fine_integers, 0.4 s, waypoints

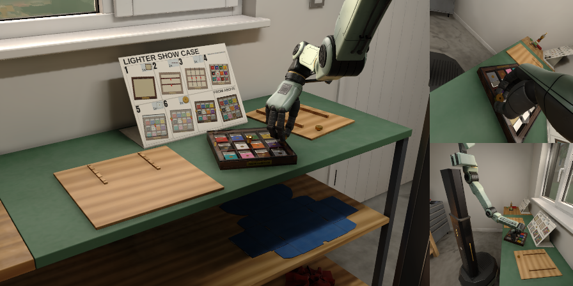R 229 -458 50, 0 0 -100, 64 77 -1, 16, tips 20 40 147, 31 75 149, 8 74 147, -13 49 74. Base. Camera 339 965 629, 7 -91 -40, -100 -8 1
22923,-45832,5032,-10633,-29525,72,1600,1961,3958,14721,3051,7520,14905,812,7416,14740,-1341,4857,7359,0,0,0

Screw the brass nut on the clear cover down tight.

22982,-45640,5103,-16067,-27003,-27,5,2168,6007,14012,2863,6534,14596,714,6666,14539,-1342,4999,6913,12,10,3
